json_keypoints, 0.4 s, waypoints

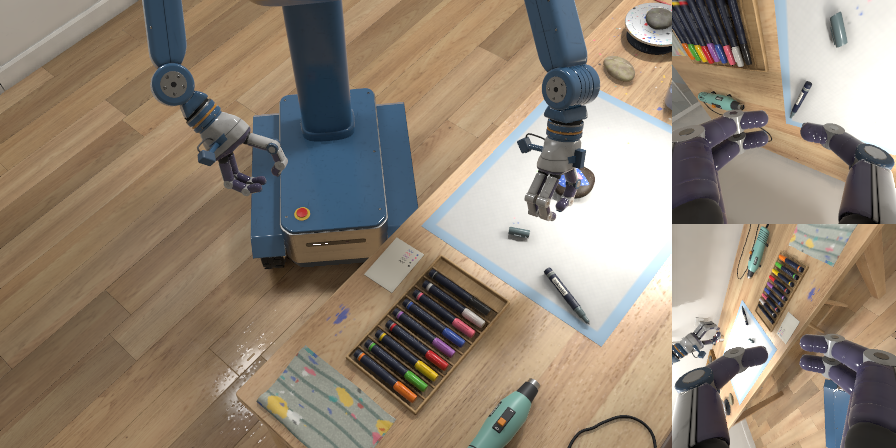R 662 -70 1000, 41 61 -68, 0 -74 -67, 31, tips 0 -25 130, 12 23 131, -12 23 131. L 724 429 910, 51 -9 -85, -55 73 -41, 31, tips 0 25 129, 12 -23 130, -12 -23 130. Camera 1429 87 1984, -56 -4 -83, 5 100 -8
{"right": {"points": [613.0, -142.9, 1081.4, 662.1, -50.7, 1017.1, 662.2, -88.6, 983.0], "thumb": [0.0, -24.7, 129.8], "index": [11.5, 23.4, 130.6], "middle": [-11.5, 23.4, 130.6]}, "left": {"points": [662.0, 439.6, 1012.6, 709.7, 447.4, 899.8, 737.8, 410.1, 920.8], "thumb": [0.0, 25.1, 129.1], "index": [11.5, -23.2, 130.4], "middle": [-11.5, -23.2, 130.5]}}

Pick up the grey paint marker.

{"right": {"points": [627.7, -118.1, 1093.6, 669.3, -26.3, 1023.8, 664.7, -63.6, 990.2], "thumb": [0.0, -23.7, 129.4], "index": [11.5, 23.6, 130.5], "middle": [-11.5, 23.6, 130.5]}, "left": {"points": [694.4, 446.2, 1012.9, 735.7, 470.4, 900.0, 756.0, 424.8, 909.1], "thumb": [0.0, 24.5, 128.9], "index": [11.5, -23.6, 130.3], "middle": [-11.5, -23.6, 130.3]}}
